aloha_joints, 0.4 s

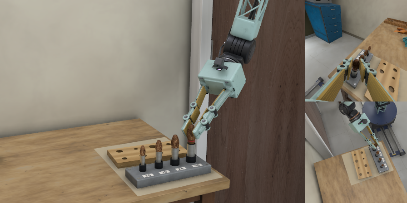R joints 52 52 114 -89 -52 -163, 700 -432 905, 72 36 -60, 44 -90 0, 24. Torso joints 166. Camera 1323 561 1311, -43 -86 -27, -90 44 1
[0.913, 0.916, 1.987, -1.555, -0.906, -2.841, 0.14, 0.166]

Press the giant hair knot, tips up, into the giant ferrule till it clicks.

[0.911, 0.952, 1.981, -1.525, -0.904, -2.879, 0.00, 0.166]
